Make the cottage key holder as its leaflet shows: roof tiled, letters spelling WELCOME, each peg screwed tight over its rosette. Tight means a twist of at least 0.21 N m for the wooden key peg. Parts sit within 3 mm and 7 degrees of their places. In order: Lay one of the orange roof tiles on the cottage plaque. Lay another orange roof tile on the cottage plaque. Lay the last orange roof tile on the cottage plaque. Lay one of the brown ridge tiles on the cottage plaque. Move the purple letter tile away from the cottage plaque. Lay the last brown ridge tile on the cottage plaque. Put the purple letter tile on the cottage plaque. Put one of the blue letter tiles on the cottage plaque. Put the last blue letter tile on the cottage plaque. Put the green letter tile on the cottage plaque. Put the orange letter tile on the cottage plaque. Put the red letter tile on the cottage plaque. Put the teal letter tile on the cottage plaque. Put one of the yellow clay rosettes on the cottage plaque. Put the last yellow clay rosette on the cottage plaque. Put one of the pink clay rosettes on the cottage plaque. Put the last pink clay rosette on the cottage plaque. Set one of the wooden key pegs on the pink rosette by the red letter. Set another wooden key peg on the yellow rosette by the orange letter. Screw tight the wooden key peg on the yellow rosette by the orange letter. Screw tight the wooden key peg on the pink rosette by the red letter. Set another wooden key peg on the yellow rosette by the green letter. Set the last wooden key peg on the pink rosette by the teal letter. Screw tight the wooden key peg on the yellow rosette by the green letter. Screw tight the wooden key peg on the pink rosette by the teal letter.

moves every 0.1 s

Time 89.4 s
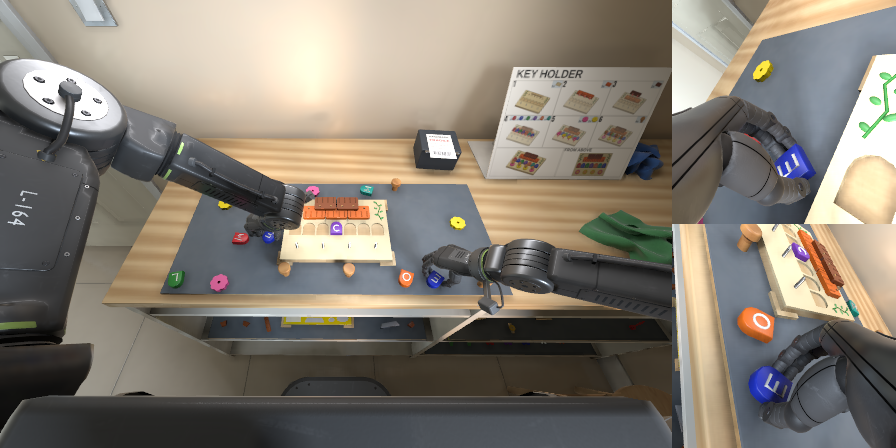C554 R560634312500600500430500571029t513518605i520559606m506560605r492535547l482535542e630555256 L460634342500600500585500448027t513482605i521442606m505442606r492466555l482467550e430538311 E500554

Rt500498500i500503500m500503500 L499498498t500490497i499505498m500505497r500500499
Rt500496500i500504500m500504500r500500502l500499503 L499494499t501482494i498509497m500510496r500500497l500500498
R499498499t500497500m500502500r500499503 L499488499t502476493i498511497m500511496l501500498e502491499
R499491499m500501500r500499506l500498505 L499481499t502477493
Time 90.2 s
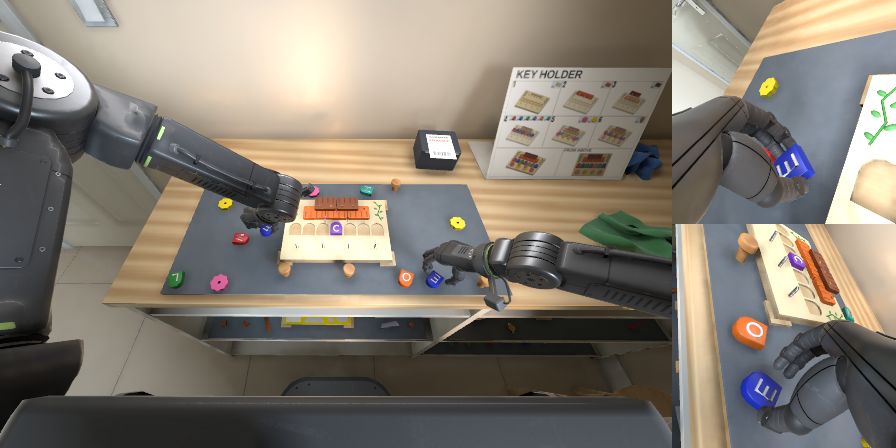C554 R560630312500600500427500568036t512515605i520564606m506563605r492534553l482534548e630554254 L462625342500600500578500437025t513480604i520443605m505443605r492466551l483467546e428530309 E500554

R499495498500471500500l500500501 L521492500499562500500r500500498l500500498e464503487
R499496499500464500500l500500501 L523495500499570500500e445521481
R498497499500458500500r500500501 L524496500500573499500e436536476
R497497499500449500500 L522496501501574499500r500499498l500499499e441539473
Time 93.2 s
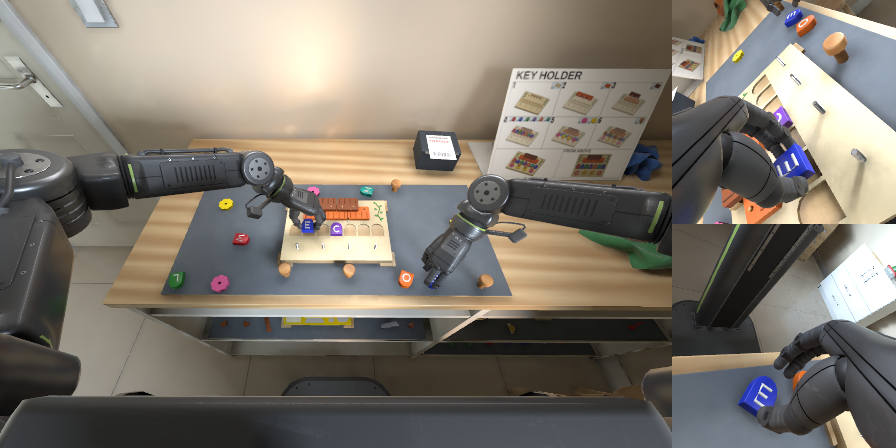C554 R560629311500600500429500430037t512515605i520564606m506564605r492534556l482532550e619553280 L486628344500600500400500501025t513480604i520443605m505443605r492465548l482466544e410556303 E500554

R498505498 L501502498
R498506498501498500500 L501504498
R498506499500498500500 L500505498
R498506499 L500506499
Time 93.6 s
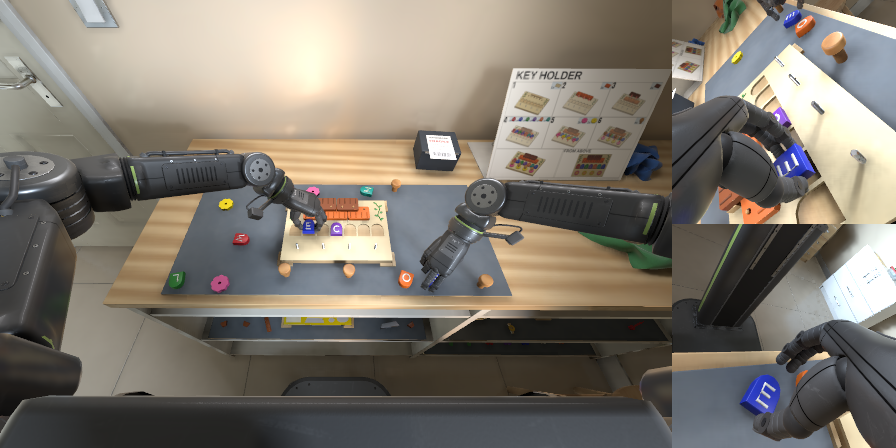C554 R559631310500600500430500429050t512508605i520571606m506571605r492534556l482532550e618554281 L486629344500600500400500502025t513480604i520443605m505443605r492465548l482466544e410557303 E500554

R499506499 L500506499
R499506499 L500506499
R500507499 L500505499
R500507499
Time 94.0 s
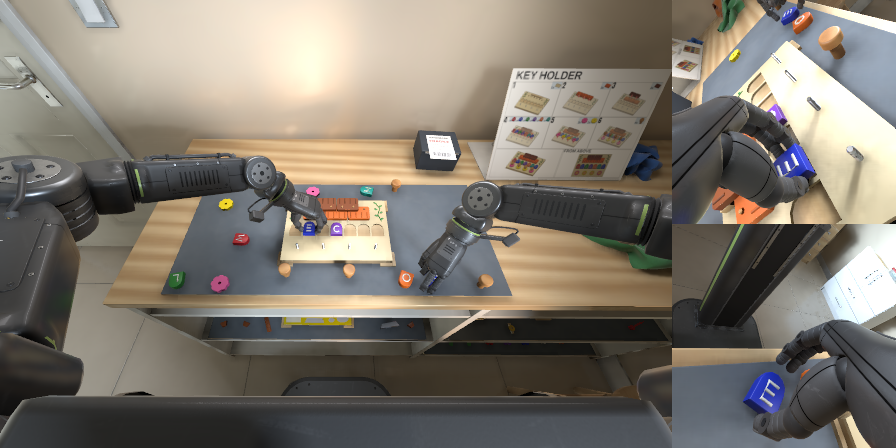C554 R559633310500600500430500428050t512508605i520571606m506571605r492534556l482532550e618555281 L486631344500600500400500502025t513480604i520443605m505443605r492465548l482466544e411559303 E500554

R500505499
R499503499
hold
hold
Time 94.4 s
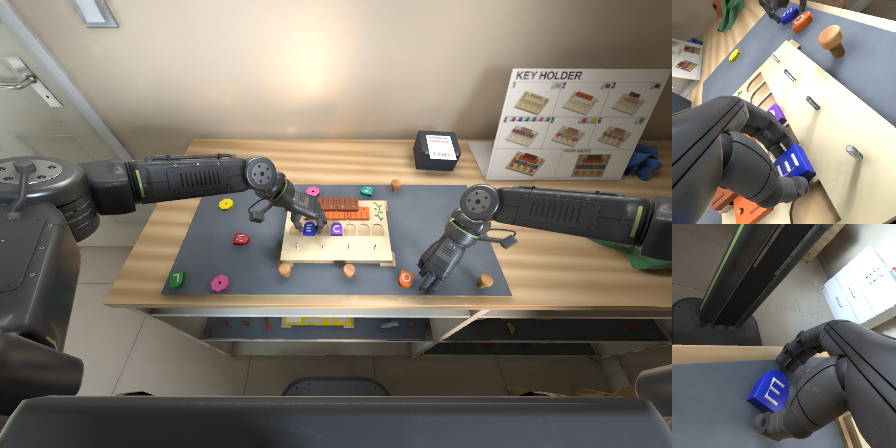C554 R559635310500600500430500428050t512508605i520571606m506571605r492534556l482532550e617556282 L486631344501600500400501502025t513480605i520443605m505443605r492465548l482466544e411559303 E500554

hold
R501499499t500504500i500498500m500497500 L500500499500499500500t501483495i499508498m500508497r500499499l500499499
Rt500510500i500492500m500492500 L500499499t500494499i500503499m500503499r500499500l500499500
Rt500513500i500488500m500488500 Lt500501500i500499500m500499500r500501500l500500501
Ri500488500m500489500 L500499499500501500500t500501500i500498500r500501500l500501501
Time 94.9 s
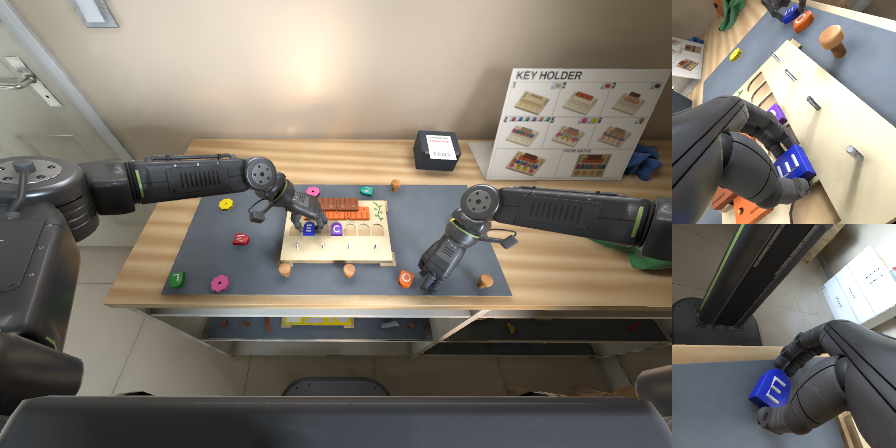C554 R559635310500600500430500428035t512516605i520564606m506564605r492534556l482532550e617556282 L486631344501600500400501501027t512482605i520443605m505443605r492465547l482465543e411559303 E500554

R500499499t501505499i500498499m500497499 Lt500501500i500498500m500498500
R500498499t501514497i499496499m499496498r500500498l500501498 L500499499t500501500i500497500m500497500
R500490499t502523494i498493498m499493497l501500498 Lt500504500i500495500m500494500r500500501
R499481500500502500500t502522494i499490498m499491497r500500497l501500498 L500498499t500503500r500500503l500500501
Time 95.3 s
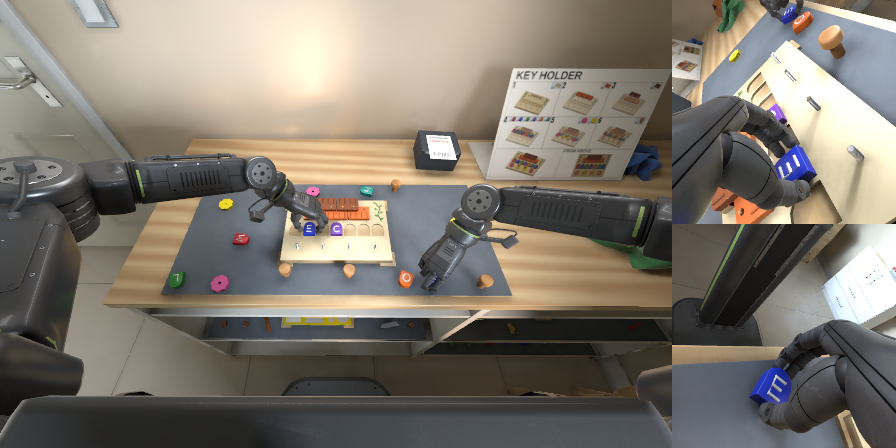C554 R559634310500600500430500428031t513518604i520563605m505562605r492534554l482533548e618556281 L486631344501600500400501502033t512484605i520439605m505439605r492466548l481466544e411559303 E500554

R495477504500511500500t502522493i499487497m500488496l501500498 L500495498t500501500m500497500r499499504l501502503
R490478510500523500500r500500498 L500490498r500501505l501501504
R482484519500540500500r500500498l500500498 L499483499r500501504
R477488526500553500500m500488497r500500498l500500498e506494492 L497479498501501500500l500500502
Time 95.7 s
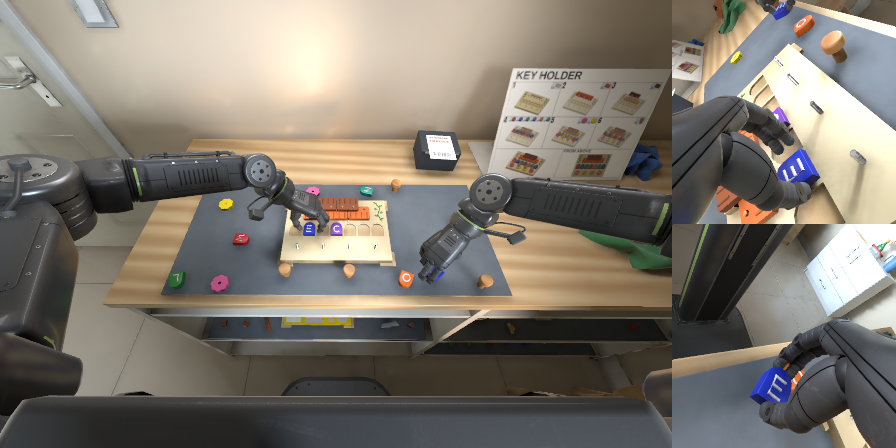C554 R557627313500600500417500444031t513519604i520562605m505562605r492534552l483533546e620554279 L487629344501600500400501502037t512485605i520436605m505436605r492466553l482467548e410558303 E500554

R474491530501560501500e504493494 L487481494500506500500r500500502e489491494
R474493530501561501500r500500498l500500498e503490498 L473487487500513500500l500500502e484496490
R475493527501556501500e499488502 L454492479500523500500e475501482
R478493523501549502500 L438497472500531500500r500500501e470502477
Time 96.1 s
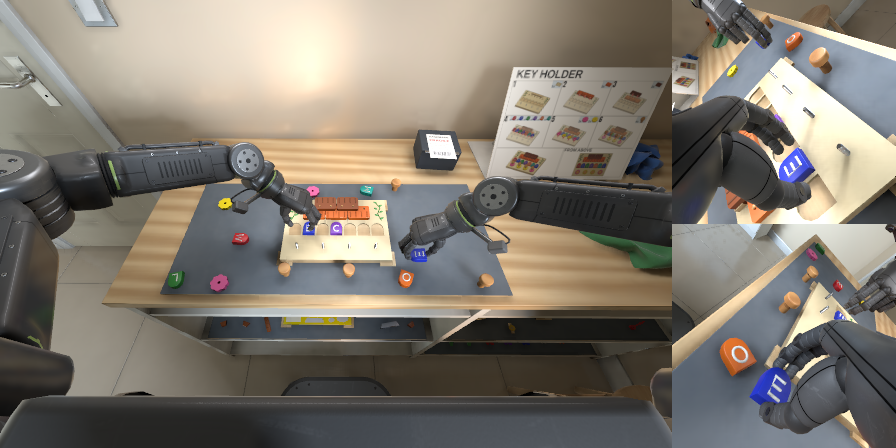C554 R549625323501600500400502507031t513519604i520562605m506562605r492534549l482533544e620550277 L480623341500600500401500514037t512485605i520436605m505436605r492466555l482467550e405555300 E500554

R480493519501541502500r500501498l500501499e495491508 L427499468500537500500
R483494516501535501500e495498508 L423500466499539500500
R484495516501534501500e494502510 L422501465499540500500
R484497516501535501500e493508511 L423502464499540501500e478490477
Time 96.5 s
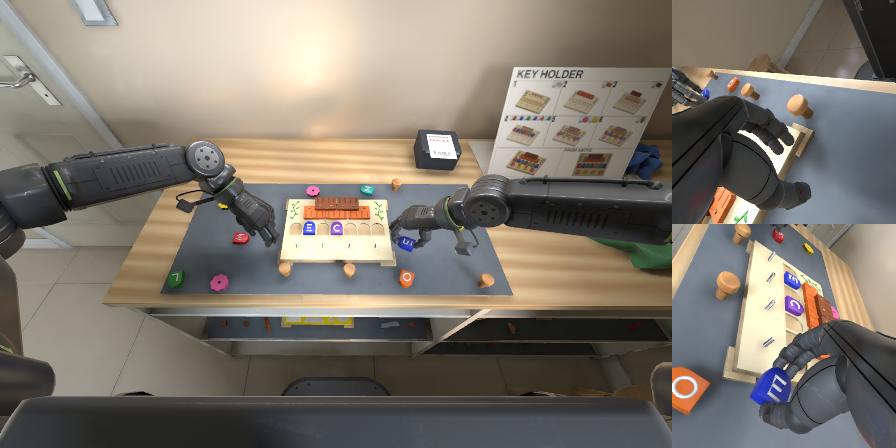C554 R544623329501600499413501549031t513519604i520562605m506562605r492535548l482534543e619548280 L456623331501600501415500552037t512485605i520436605m505436605r492466556l482467550e395555290 E500554

R483498519502540501500r499501499l500501500e490515514 L422503465499541501500e483479481
R480498522503546502500e485523519 L422504465499541501500e487469485
R477498527505554502500e475528528 L422505465499540501500e492461488
R474499530506559503500e463529537 L424505466499539501500e497459492
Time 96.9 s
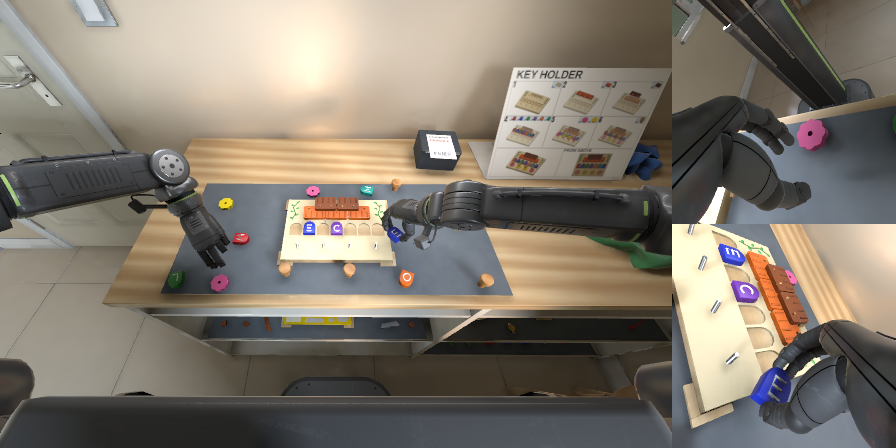C554 R538623336500600500445500584031t513519604i520562605m506562605r491535547l482535543e615554286 L431625320501600501446500584037t512485605i520436605m505436605r492466556l482467550e389547284 E500554

R476500528506555502500e457522540 L434508470499534501500e499468494
R480503522505545501500e457517536 L447512476499527501500e499483496
R487509513503529500500 L467511484499517502500
R494514506
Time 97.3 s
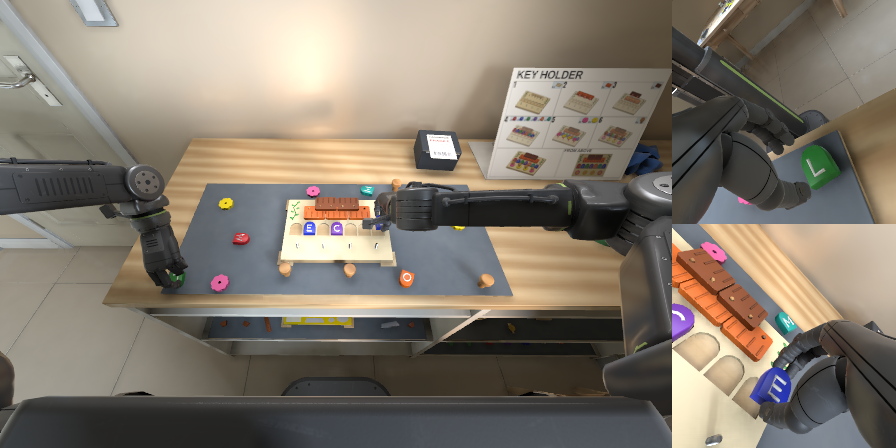C554 R531624344499600505496495600031t513519604i520562605m506562605r491536547l482535543e603560297 L413628312502600501476500597037t512485605i520436605m505436605r492466556l482467550e388539281 E500554

R498513501
L500500498500501501500
L501499499
hold
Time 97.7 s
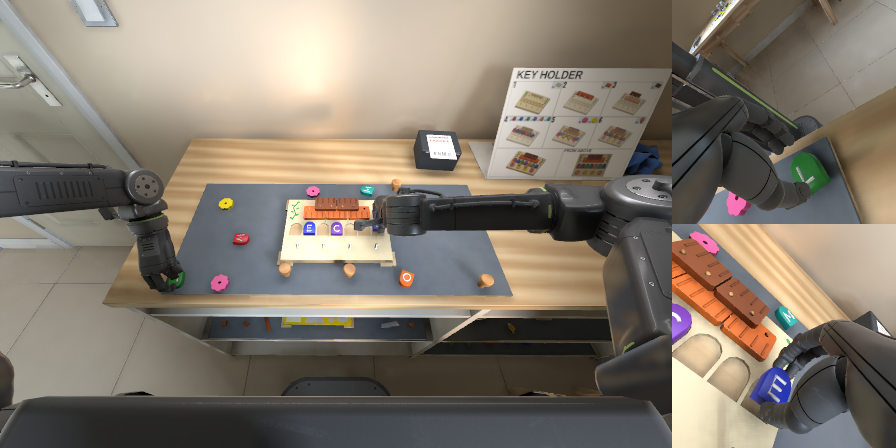C554 R530627345500600505501495600031t513519604i520562605m506562605r491535547l482535543e600563298 L411629311500600500479500598037t512485605i520436605m505436605r492466556l482467550e388539281 E500554

hold
hold
hold
R502500499
R503500499 L501499499
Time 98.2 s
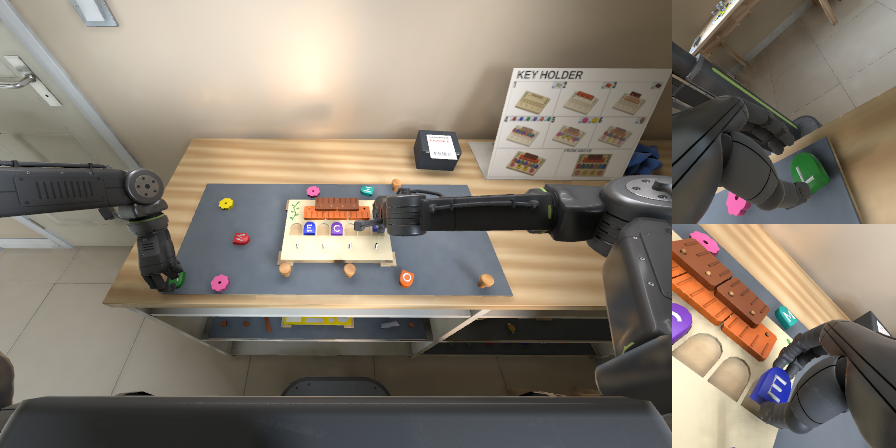C554 R530627345500600505501495600031t513519604i520562605m506562605r491536547l482535543e601563298 L411629311500600500479500598037t512485605i520436605m505436605r492466556l482467550e388539281 E500554

hold
hold
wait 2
R500499498500499500500 Lt500505500i500495500m500495500
R500499497500496500500 L500501499t500507500i500493500m500493500
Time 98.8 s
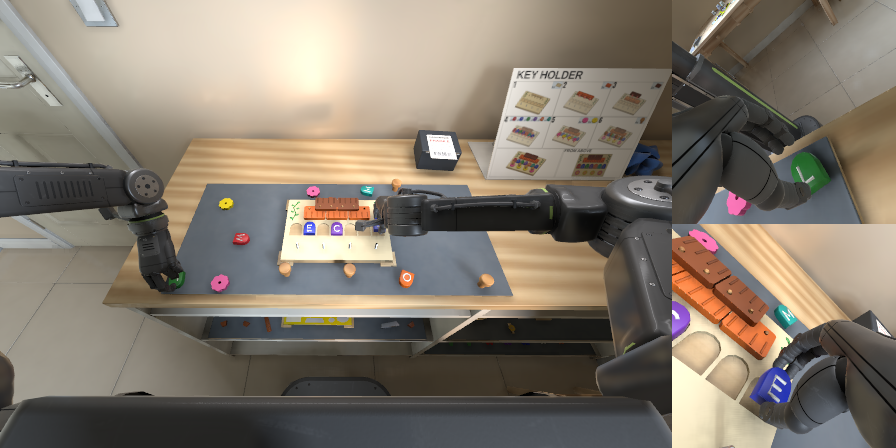C554 R531627345500600505501495600031t513519604i520562605m506562605r491536547l482535543e601563298 L411629311500600500479500598039t512486605i520435605m505435606r492466556l482467550e388539281 E500554

R500501497500495500500 L499503499499501500500
R500503498 L499505499
R501505498 L499505499
R501506499 L500505499
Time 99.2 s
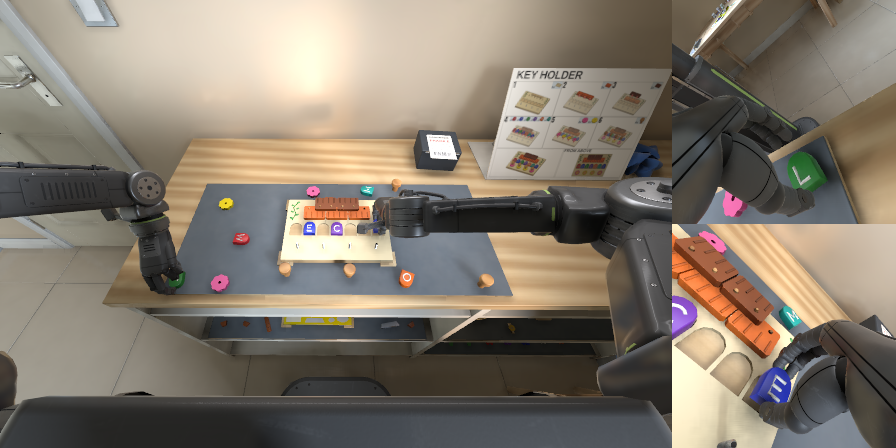C554 R531628344500600505496495600031t513519604i520562605m506562605r491535547l482535543e602563297 L411630311500600499480501598050t512492605i520430605m505429605r492466556l482467550e388540282 E500554

R501506499 L500505499
R500506499 L500506499
R500505499 L500506499
L501506499
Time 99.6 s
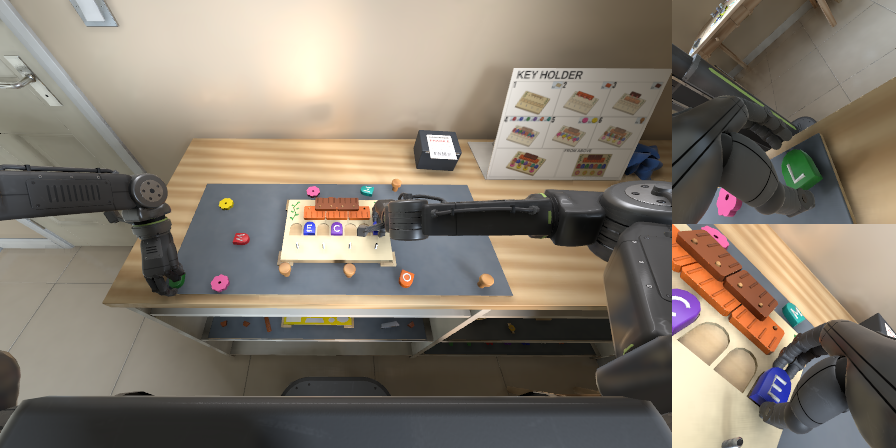C554 R531630344500600505496495600031t513519604i520562605m506562605r491536547l482535543e601564297 L411632311500600499480501598050t512492605i520429605m505429605r492466556l482467550e389541283 E500554

L501504499
R501500499
hold
L500500499
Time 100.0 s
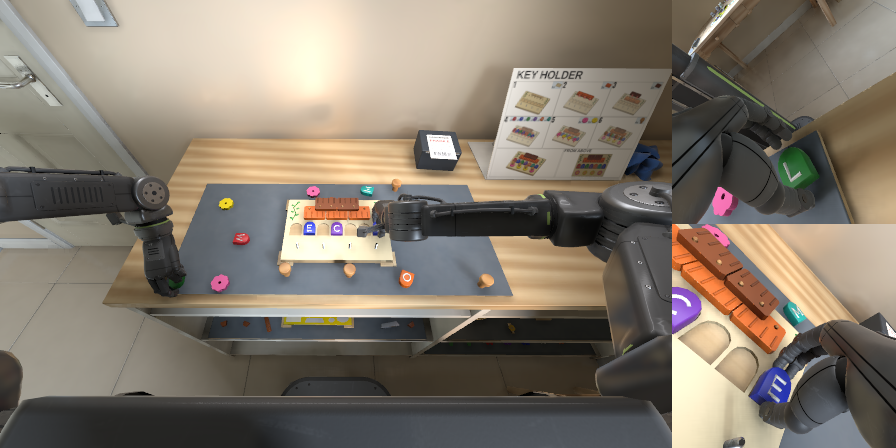C554 R531631344500600505496495600031t513519604i521562605m506562605r491536547l482535543e601564297 L411634311500600499480501598050t512492605i520429605m505429605r492466556l482467550e389542283 E500554

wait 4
L501500499
hold
hold
hold
R501500499500499500500t501517496i498491498m500491497 L502499499501500501500t500497500i500503500m500503500
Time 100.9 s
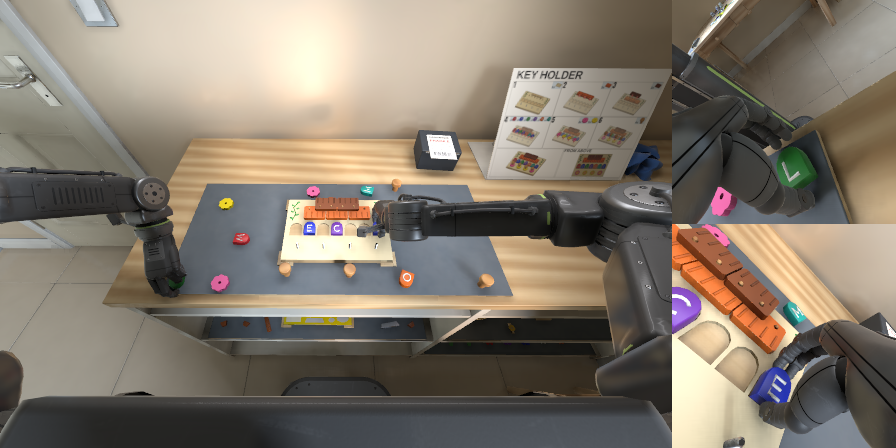C554 R531631344500600505496495600031t513519604i520562605m506562605r491536547l482535543e601564297 L411634311500600499480501598050t512492605i520430605m505429605r492466556l482467550e389542283 E500554

R501500499500498500500t500506499i499497499m500497499 L503500499t500491500i500509500m500509500
R501500499500499500500t500499500i500501500m500501500 Lt500488500i500512500m500512500
Rt500499500m500501500 Lt500492500i500508500m500508500
R501500499500501500500t500498500i500501500m500501500 Lt501494499i499503500m500503499r500500499
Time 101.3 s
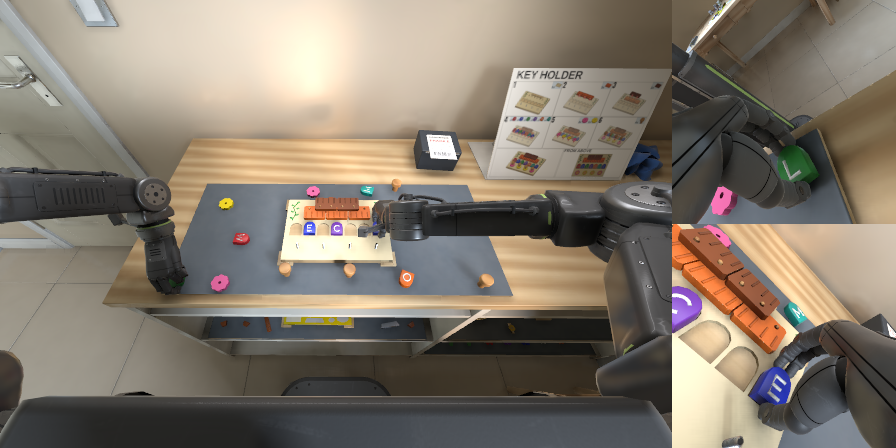C554 R531631344500600505495495600034t513517604i520564605m506564605r491535547l482535543e602564297 L411634311500600500480500598033t512485605i520439606m505439606r492466556l482467550e389542284 E500554

Rt500498500i500502500m500502500 Lt501486497i499505499m500505498r500500498l500500498
R500500499t500493500i500505500m500505500r500500501l500500501 L501496499t502478494i499509498m500509497r500500497l501500498
R500499499t500492500r500498503l501498502 L502493500500498500500i499510497m500510496
R500495499t500492500i500502500m500502500r500499505l500498505 L512487503500489500500t502478494i499513497m500512496r500500498l501500498
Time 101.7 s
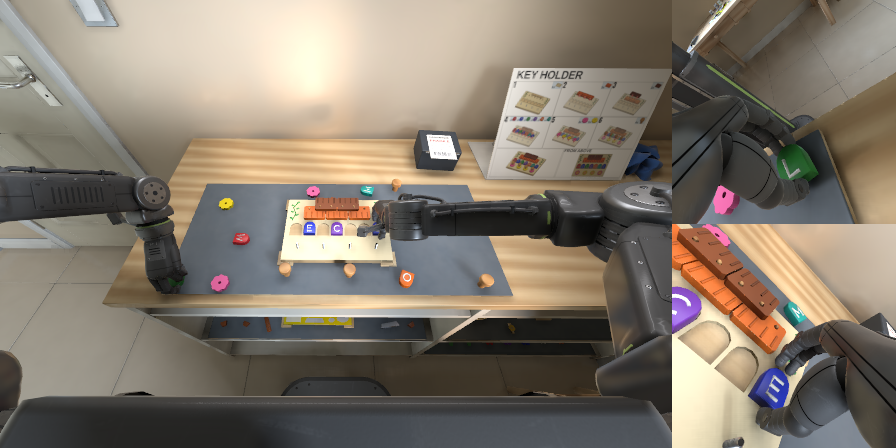C554 R531631344500600505496495600044t513512604i520569605m506568605r491534549l482534544e601564297 L412633311500600500479500598031t513482604i520439605m505439605r492466553l483467548e389542283 E500554

R501491499r500499503l500499503 L524484508500477500500r500500498
R501484499t500499500r500500502l500500502 L542484516501459500500r500500498l500500498e496509496
R501480498501498500500t500502500r500500502l501500501e504487500 L556487522501445500500t502477493r500500498l500500498e492518491
R502481494501489500500 L565489525501435500500e489525487
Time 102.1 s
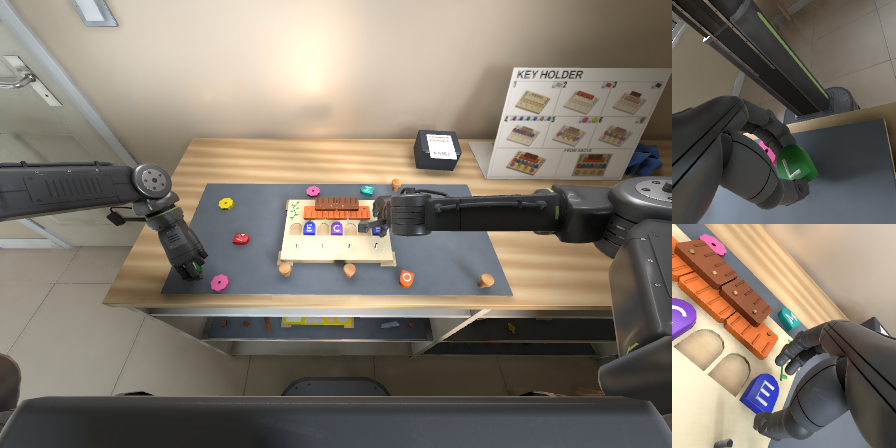C554 R531627344500600505495495600046t513509604i520568605m506568605r491534552l482533547e602562297 L422629316499600501446499584031t513482605i521439605m506439605r492467551l482467546e388543282 E500554

R505486488500476500500r500500502l500500501 L568490526501431499500r500500498l500500498e489524487
R508492481498457500500r500500502l500500501 L569490527501430499500e493517491
R512496474497443499500l500500501 L569490526501431498500
R512497472497437499500l500500501 L563491524501437498500i498512497r500499499l500499499
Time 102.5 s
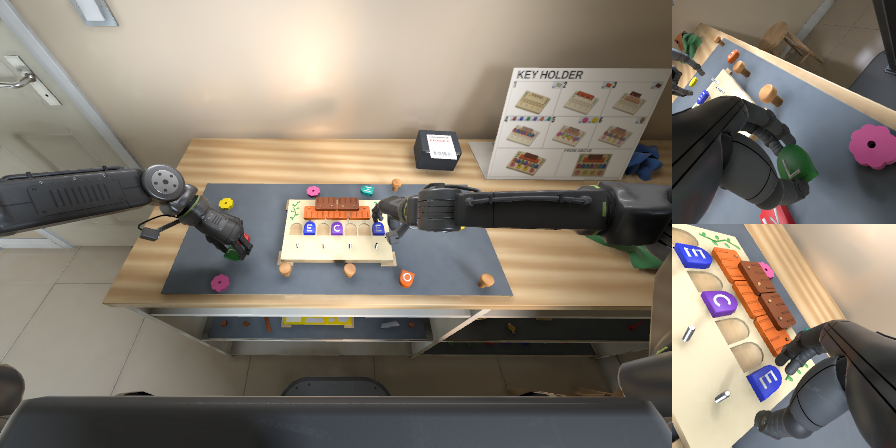C554 R533624338500600503450498586045t513511604i520568605m506568605r491534555l482533549e610556291 L447626326497600499401497514031t512482604i521439605m506439605r492467549l482467544e386549279 E500554

R511497474498440500500r500500501l500500501 L555492521502445498500e507495509
R509496480499449500500e505467494 L543492516502457498500e507495511
R507496485499458500500e504483495 L534492512502466497500e506497510
R506498486499463500500e503500497 L527493509502473497500r499499499l500499499e508500510
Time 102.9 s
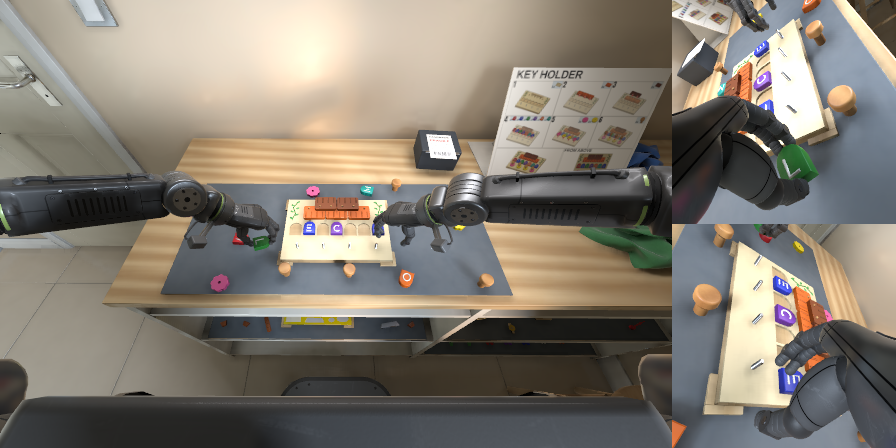C554 R536623331500600501411500546045t513511604i520568605m506568605r491534555l482533550e614546287 L460624331498600499406498465031t512482604i521439605m506439605r492466548l482466543e388547282 E500554

R506499484499463500500 L524494508502477498500
R507500480499457500500 L525495508501476499500
R508500477500449500500 L528497510501473500500
R510501473500439500500 L536498513501465500500
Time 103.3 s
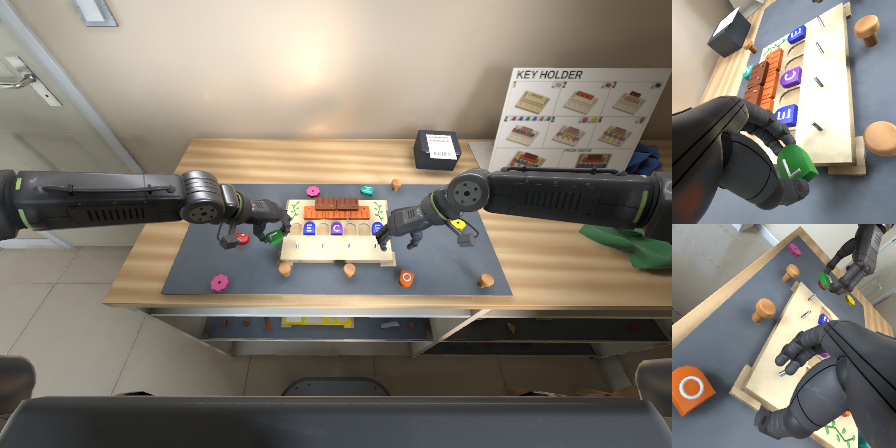C554 R538623325501600501400501498045t513511604i520568605m506568605r491534555l482533550e615550286 L468623334498600499419498441031t512482604i521439605m506439605r491465547l482465543e391547286 E500554

R511501470499432501500e487514514 L544499517502457500500
R512502468499427501500e480506521 L554499522504446498500
R512503469499428500500e476500525 L561499524507439497500e566534550
R510508472499437500500e475498525 L557501522508443497500e575526548
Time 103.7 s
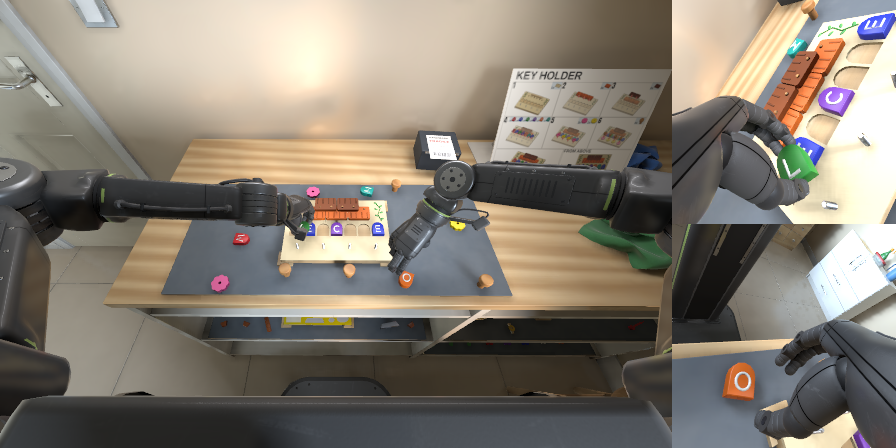C554 R542624315499600501431501428045t513511604i520568605m506568605r491534555l482533550e611553290 L485624341499600501465501406031t512482604i521439605m506439605r491465547l482465543e404556298 E500554

R508512478499450499500e476496523 L548505517507453498500e573514540
R505513486499469499500e481496517 L530509510504470499500e555500527
R503510492 L515513504e536495516
R501507496 L504511500501494500500e516495507
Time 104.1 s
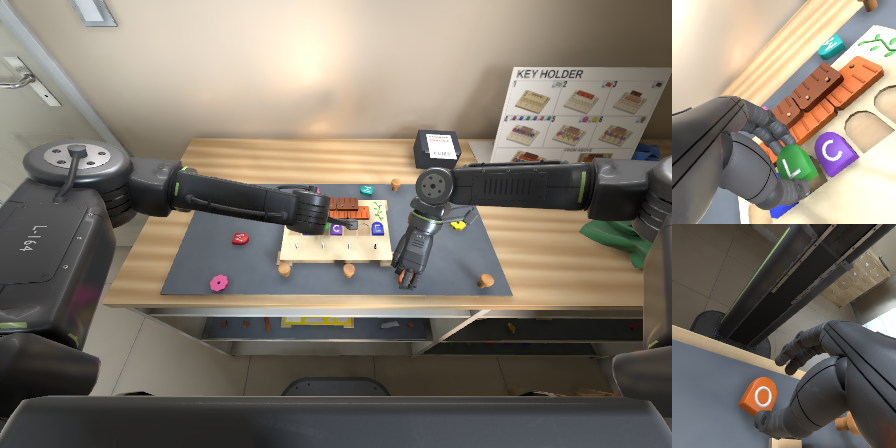C554 R543628311499600500460500408045t513511604i520568605m506568605r491534555l482533550e604551296 L495626345500600505498505400031t512482604i521439605m506439605r491465547l482465543e423558309 E500554

R499502498500498499500
R499501499
L499500499
hold
hold
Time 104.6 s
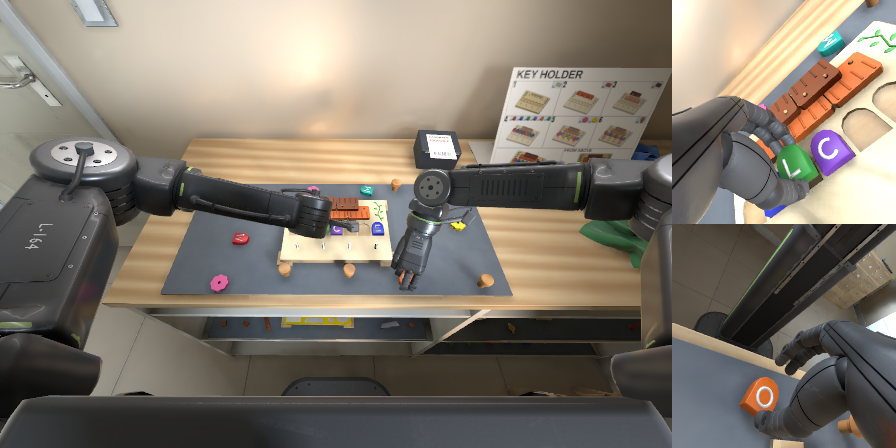C554 R544629311500600500461500408045t513511604i520568605m506568605r491534555l482533550e604552296 L495628345500600505499505400031t512482604i521439605m506439605r491465547l482465543e425557310 E500554

R500499499
hold
R499499499 L498499499
hold
hold
R499499499 L499500499
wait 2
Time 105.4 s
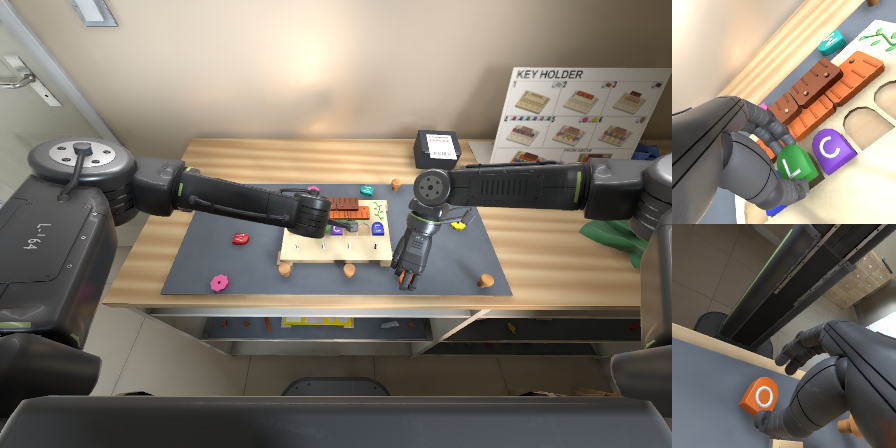C554 R543628311500600500461500408045t513511604i520568605m506568605r491534555l482533550e604552296 L495628345500600505499505400031t512482604i521439605m506439605r491465547l482465543e424557309 E500554

R499500499t500497500i499503500m499503500 L499500499
R498502499500501500500 L499501500
R498505499i500502500m500503500 L498502500
R497506499 L499504500
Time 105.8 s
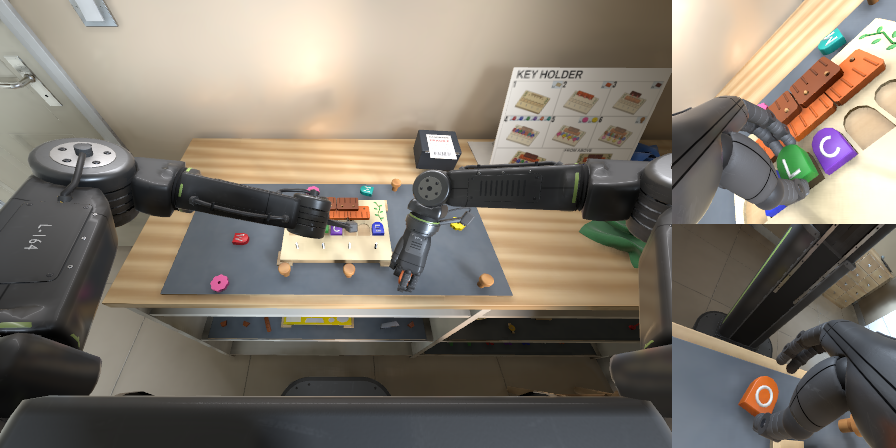C554 R543629311500600500461500408050t513508604i520571605m505571605r491534555l482533550e604552297 L495628345500600505499505400031t512482604i521439605m506439605r491465547l482465543e424558309 E500554

R498506499 L499504499
R498506499 L499505499
R499506499 L499505498
R500506499 L499505499
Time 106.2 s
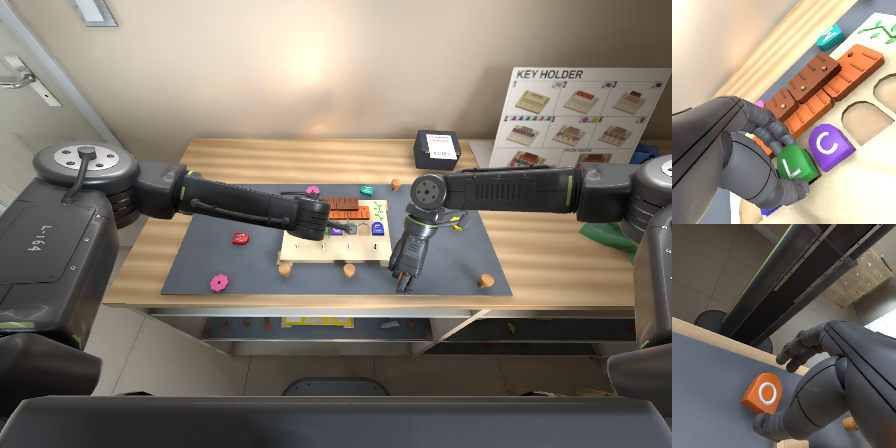C554 R543632311500600500460500408051t513508604i520571605m506571605r491534555l482533550e603553297 L494630345500600505499505400031t512482604i521439605m506439605r491465547l482465543e424559309 E500554

R500506499 L500504499
R500506499
R500505499
hold
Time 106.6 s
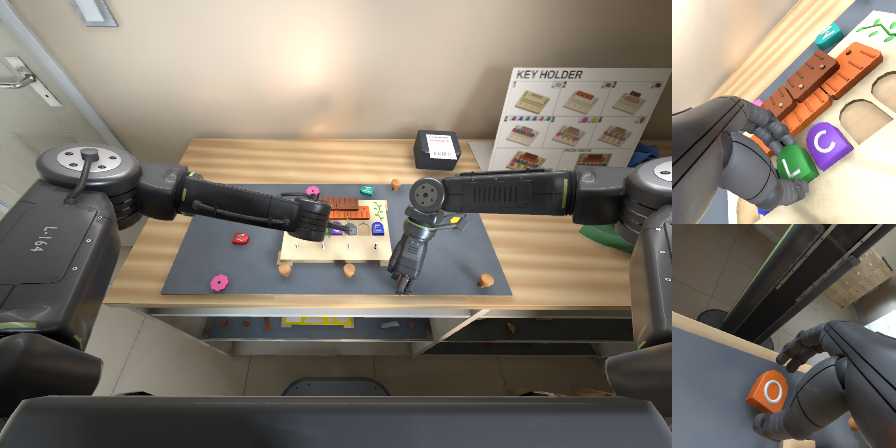C554 R543634311500600500461500408051t513508604i520571605m506571605r491534555l482533550e603555297 L495631345500600505499505400031t512482604i521439605m506439605r491465547l482465543e424559309 E500554

hold
R499500499
R499500499 L499501499501501500500t504478494i498513497m499511497r500499499
hold
hold
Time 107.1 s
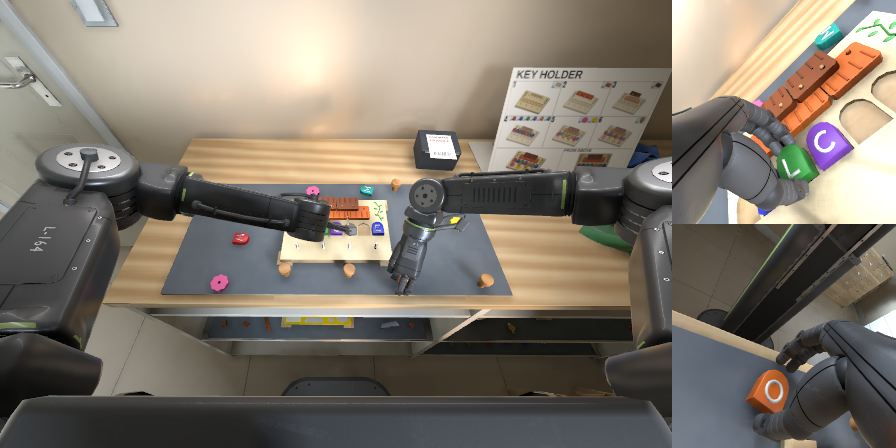C554 R543634311500600500461500408051t513508604i520571605m506571605r491534555l482533550e602555297 L494631345500600505498505400031t512482604i520439605m505439605r491464547l482465543e424559309 E500554

hold
R501500500t500504500i500497500m500497500 L500500499500499500500t502483496i499510498m500508498
Rt500510500i500492500m500491500 L499500499500498500500t501494499i500503499m500503499
Rt500513500i500488500m500488500 L499500499500499500500t500501500i500499500m500499500
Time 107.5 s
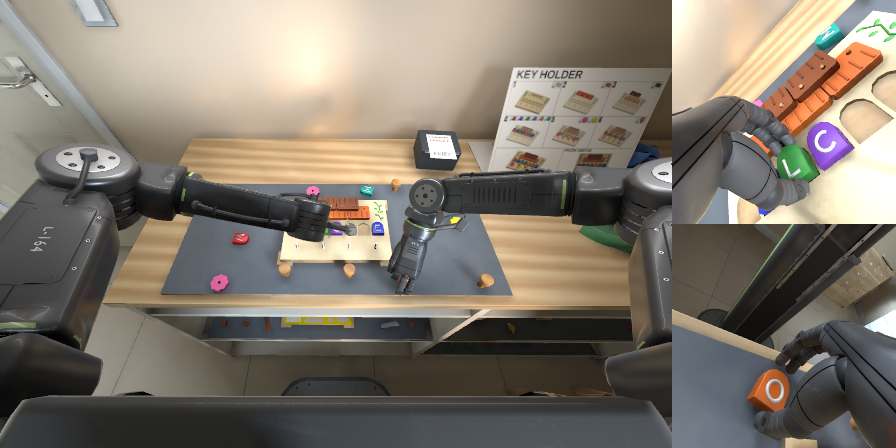C554 R543634311500600500460500408044t513512604i520568605m506568606r491534555l482533550e603555297 L494631345500600505499505400031t513483604i520439605m505439605r491464547l482465542e424559309 E500554

Rt500505500i500494500m500494500 Lt500501500i500499500m500499500
Rt500505499m500498499r500500499 L499500499500501500500t500502500i500498500m500498500
R500498499t501514497i499495499m500496498r500500498l501500498 Lt500502500i500498500m500497500
R500494499t502522495i499491498m499491497 Lt500506500i500495500m500494500r500501501l500500501
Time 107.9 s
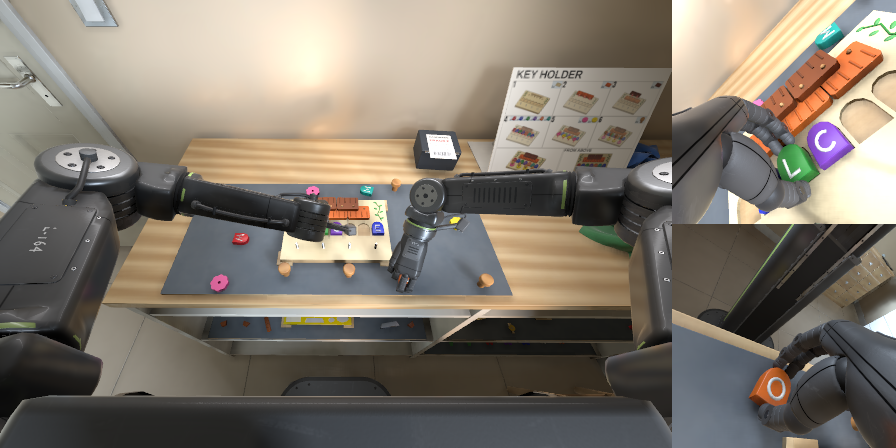C554 R543634311500600500460500408033t513517604i520563606m506563605r491534555l482533549e603555297 L494631345500600505499505400035t513484604i521436605m505437605r491464547l482465542e424559309 E500554

R500488499t502520495i499490498r500500498 L500499500t500507500m500493500l501502502
R500481499t502521494i498487497m500488496r500500498l501500498 L500496500i499497500m500492500r500500504l500501503
R499475500500503500500r500500498 L500491500t499504500m501492500r500501504l501502504
R494475505500514500500r500500498l500500498e506487495 L500485500t499500500m501493501r500501506l500501505e499490501
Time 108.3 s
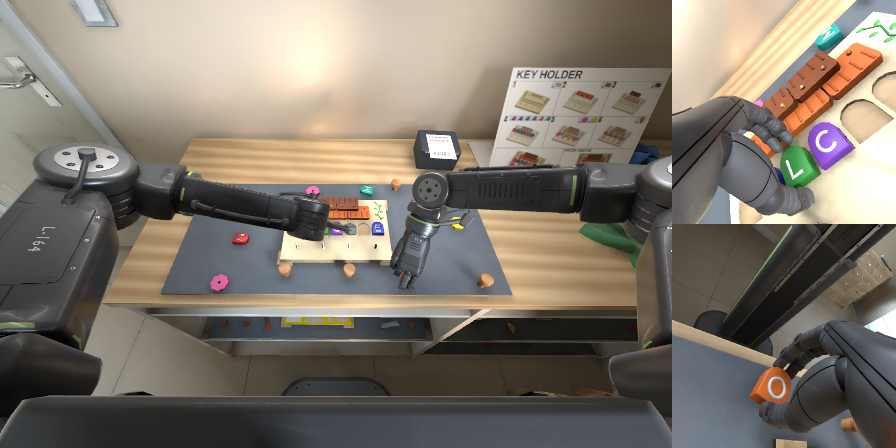C554 R543629311500600500460500408031t513519604i520562605m506562605r492534552l483533547e604553296 L494630345500600505498505400045t513491604i520433605m505434604r492465550l482467546e424559309 E500554

R488477512500529500500m499489497r500500498l500500498e509489493 L498481500501502500500t500498500m501493501e497480501
R481484519500547500500e511492491 L486482498500512500500m500500501r500500503e481476494
R476489525500561500500r500500498l500501498e513494489 L471485496499525500500m500504500r500500502l500500501e459474483
R473494529500570500500e511493490 L451492494496543501500e437469467
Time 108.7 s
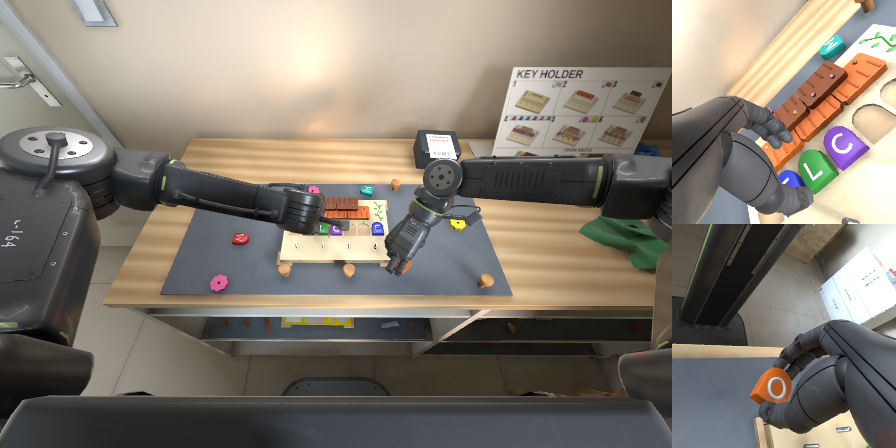C554 R538623316501600500425501433031t513519604i520562605m505562605r492534550l482533544e607549293 L491624345500600505488505401046t513489604i520432605m506430606r492466555l482467549e418552307 E500554

R471495529500571501500e507487493 L436496491494556502500e432465457
R474496527500564502500r500501498l500501499 L434498491495557502500e442466457
R478496522501555502500e497484502 L441498491497552500500e461466465
R483497518501545502500e496491503 L454498495499541498500e480471478
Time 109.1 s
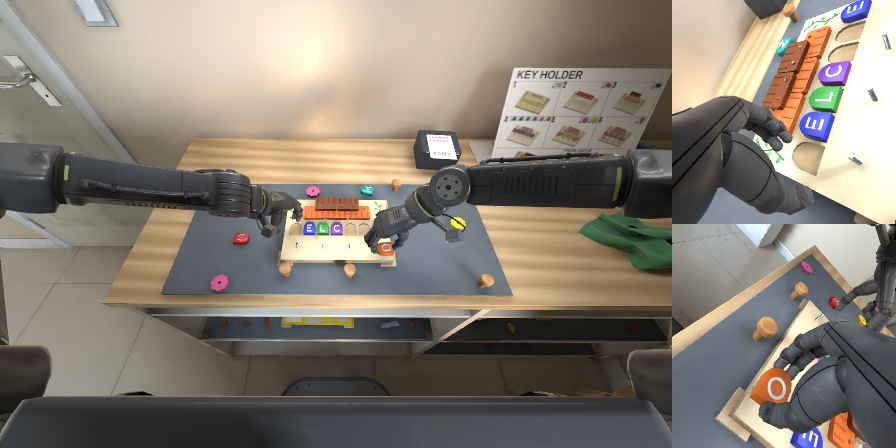C554 R530622326501600499400501501031t513519604i519562605m504562605r492535548l482535543e609544293 L472624342498600499433498425045t513489604i520432605m506432605r492466555l482468550e400542295 E500554

R486498514501536502500e497499503 L465498499500531498500e486484484
R487499513501533501500e495503505 L471500501501526499500e483510484
R486500513501534500500t501521494r500501499e494509506 L471502499501526500500e477530480
R483501515501541500500 L465504495500532500500
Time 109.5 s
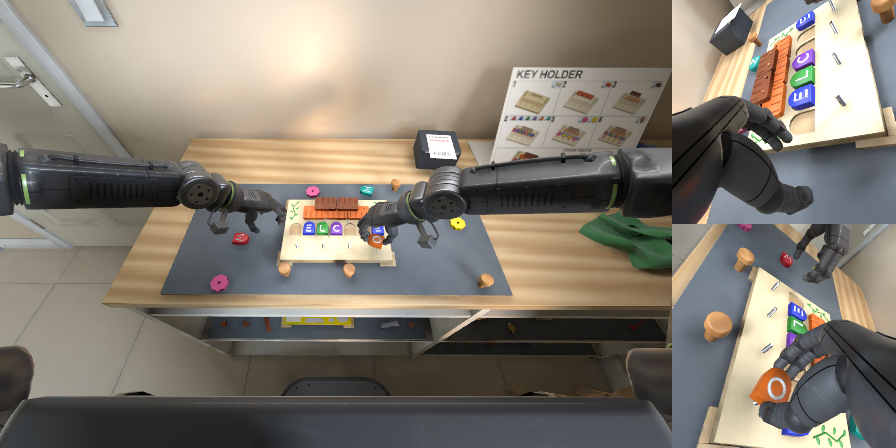C554 R526622330501600499408501540031t513519604i519562605m504562605r492535547l482535543e607544294 L460624342499600500413499451045t513489604i520432605m506432605r492466555l482468550e393541289 E500554

R479500520502550502500 L457504493500539499500
R476500525504560503500 L455507493500541498500
R474500530506568503500e461540526 L459510494500539498500
R475501529506567503500e448531531 L471510496500528499500
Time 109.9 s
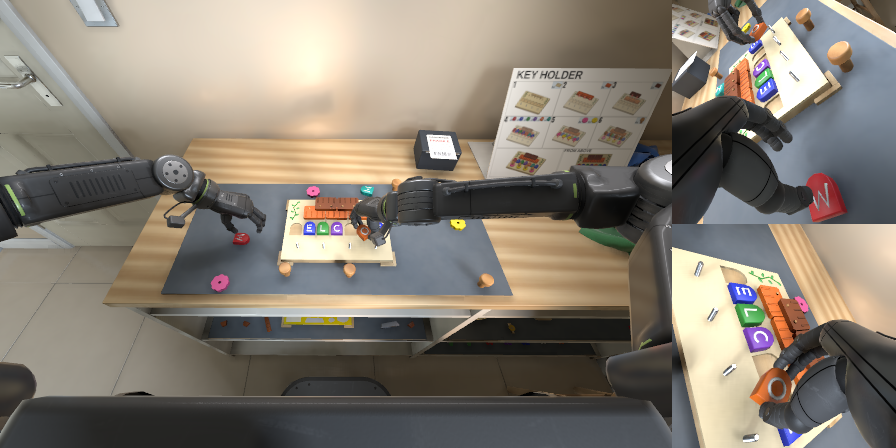C554 R519623338500600500448500585031t513519604i519562605m504562605r492536547l482535543e601555299 L447626340500600501400500492045t513489604i520432605m506432605r492466555l482468550e388552283 E500554

R477502525506559502500e442514532 L483507497500516500500
R483507516504542501500e449501526
R491513508e462493518
R497513502e478493510
